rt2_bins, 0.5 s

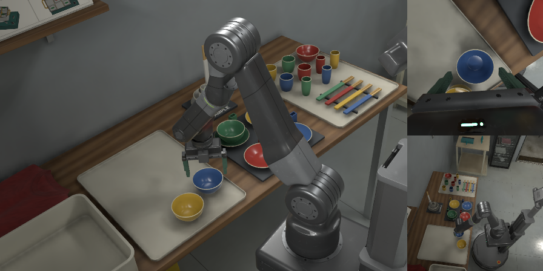R 466 -31 87, 0 0 -100, -76 -64 0, 110. Base. Camera -329 764 1155, 54 -55 -63, -77 -63 -11

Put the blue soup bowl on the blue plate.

0 128 127 99 128 128 128 0 128 128 128
